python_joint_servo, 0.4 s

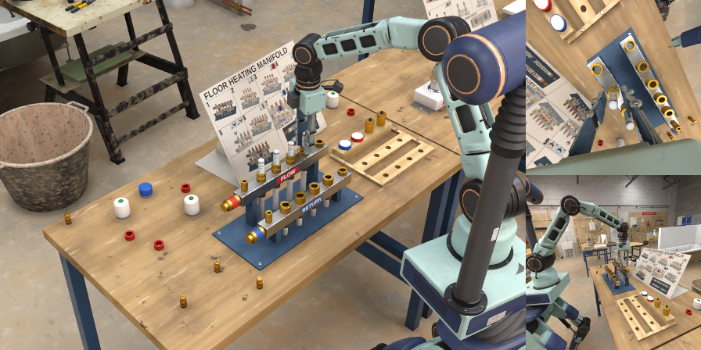R joints 2 34 30 87 -18 64 124, 542 170 178, 0 0 -100, -100 4 0, 34. Torso joints 323. Base. Camera -743 958 1253, 70 -36 -62, -46 -89 0
arm.servo_j([0.036, 0.587, 0.516, 1.517, -0.310, 1.116, 2.156])
arm.gripper.move(0.034)
torso.move(0.323)
base.move(0.000, 0.000, 0.000)

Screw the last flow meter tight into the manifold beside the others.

arm.servo_j([0.168, 0.641, 0.723, 1.519, -0.448, 1.149, 1.305])
